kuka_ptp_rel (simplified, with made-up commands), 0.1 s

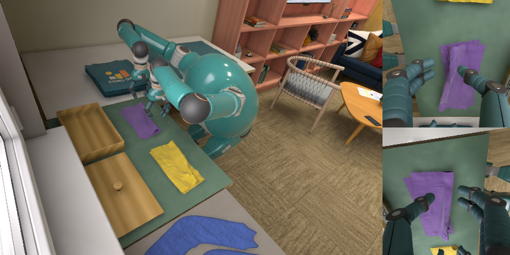R joints 137 71 -75 130 -68 90 87, 387 -119 88, -1 0 -100, -100 -5 1, 40, tips 0 -29 145, 12 28 147, -12 28 147. L joints 142 60 -79 127 -67 87 101, 373 62 87, 0 1 -100, 100 6 0, 40, tips 0 29 145, 12 -27 147, -12 -28 146. Torso joints 242. Base. Camera 725 820 724, -46 -62 -64, -86 49 14

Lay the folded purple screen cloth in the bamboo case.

R: PTP_REL {A1 -0.31, A2 0.08, A3 -0.14, A4 1.42, A5 -0.43, A6 -0.68, A7 1.12}
L: PTP_REL {A1 0.32, A2 -0.11, A3 -1.67, A4 -0.17, A5 -0.76, A6 -1.18, A7 -0.97}
L: GRIP(40.0)
